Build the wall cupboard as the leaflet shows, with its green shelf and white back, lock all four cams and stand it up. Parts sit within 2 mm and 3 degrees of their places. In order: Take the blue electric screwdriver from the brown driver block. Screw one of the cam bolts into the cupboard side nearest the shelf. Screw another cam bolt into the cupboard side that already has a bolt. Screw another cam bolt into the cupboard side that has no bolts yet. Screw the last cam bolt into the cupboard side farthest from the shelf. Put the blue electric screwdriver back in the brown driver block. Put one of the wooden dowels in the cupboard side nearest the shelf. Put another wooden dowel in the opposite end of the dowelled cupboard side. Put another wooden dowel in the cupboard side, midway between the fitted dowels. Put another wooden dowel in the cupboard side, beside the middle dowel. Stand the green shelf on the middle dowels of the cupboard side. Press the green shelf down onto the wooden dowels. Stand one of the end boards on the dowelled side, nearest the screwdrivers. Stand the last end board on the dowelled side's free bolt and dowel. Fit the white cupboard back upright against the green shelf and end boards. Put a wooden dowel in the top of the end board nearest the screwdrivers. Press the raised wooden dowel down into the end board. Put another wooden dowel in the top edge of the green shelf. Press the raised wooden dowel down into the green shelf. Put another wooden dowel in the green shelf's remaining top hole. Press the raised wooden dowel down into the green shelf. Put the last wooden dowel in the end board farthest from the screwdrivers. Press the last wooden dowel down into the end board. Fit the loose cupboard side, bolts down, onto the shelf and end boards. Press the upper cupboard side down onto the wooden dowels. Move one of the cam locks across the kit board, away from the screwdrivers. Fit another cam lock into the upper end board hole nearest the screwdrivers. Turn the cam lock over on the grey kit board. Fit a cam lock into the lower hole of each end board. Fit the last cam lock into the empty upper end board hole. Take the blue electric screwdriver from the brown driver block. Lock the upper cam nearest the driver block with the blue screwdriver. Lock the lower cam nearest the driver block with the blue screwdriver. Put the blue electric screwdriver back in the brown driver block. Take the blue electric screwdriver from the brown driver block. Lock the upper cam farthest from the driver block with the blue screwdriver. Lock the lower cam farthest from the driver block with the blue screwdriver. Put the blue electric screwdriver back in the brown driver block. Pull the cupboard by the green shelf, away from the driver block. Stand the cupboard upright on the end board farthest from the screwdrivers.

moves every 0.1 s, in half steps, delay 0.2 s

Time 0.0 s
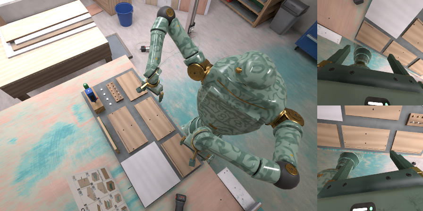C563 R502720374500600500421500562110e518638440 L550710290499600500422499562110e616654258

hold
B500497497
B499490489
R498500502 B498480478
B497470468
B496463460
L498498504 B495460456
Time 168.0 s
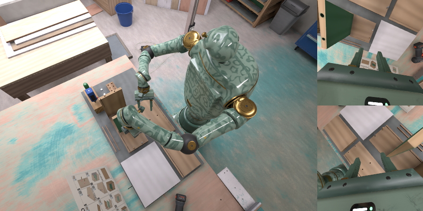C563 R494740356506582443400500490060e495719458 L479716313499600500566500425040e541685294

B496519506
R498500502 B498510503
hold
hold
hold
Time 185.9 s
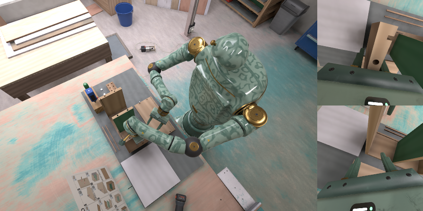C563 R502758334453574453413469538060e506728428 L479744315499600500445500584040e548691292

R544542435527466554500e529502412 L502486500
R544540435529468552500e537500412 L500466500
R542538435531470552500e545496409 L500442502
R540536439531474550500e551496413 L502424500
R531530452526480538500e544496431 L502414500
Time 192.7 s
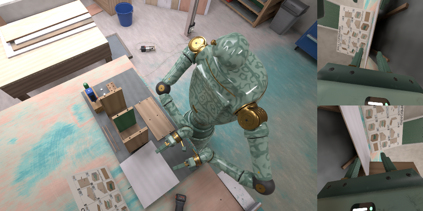C563 R511762299422535448471406481060e518722388 L532767275409528470524596517040e632714253

L447516483
L449516485
L461512488
L475508491
L488504497
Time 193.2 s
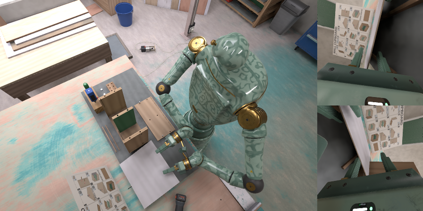C563 R511762299422535448471406481060e518722388 L518772271409528470524596517040e623720255

hold
hold
L502498500500500500460
hold
hold
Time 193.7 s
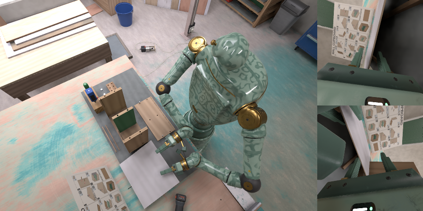C563 R511762299422535448471406481060e518722388 L516773270409529470524595517034e621721256

hold
hold
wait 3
R511492509
R523484519
R538468530498498496500
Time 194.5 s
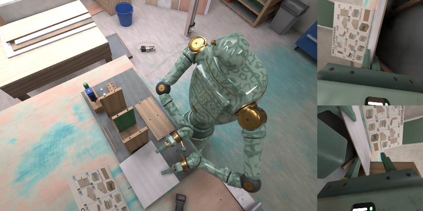C563 R511762299422535448470406481060e518722388 L516773270409529471524595518002e621721256

R536454538495498490500 L500494500
R504436538490496475500 L500478500
R466424532485492457500e426458563 L500454500
R446416527485490449500e414434573 L500418496e509456475
R443412525485490445500e425430577 L499386488504498498500
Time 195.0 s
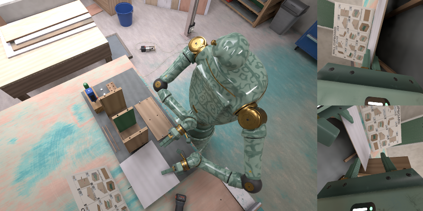C563 R516750307429542444459410485060e514724395 L516770270409529470525595517002e621720255

R447414525489494445500e439432576 L499374476517496487500
R450416527493496444500 L498376470531494478500
R452424527495496446500 L494382470536494474500
R452428527495498446500 L492384472536494472500
R450432533499500446500 L492384472536492472500
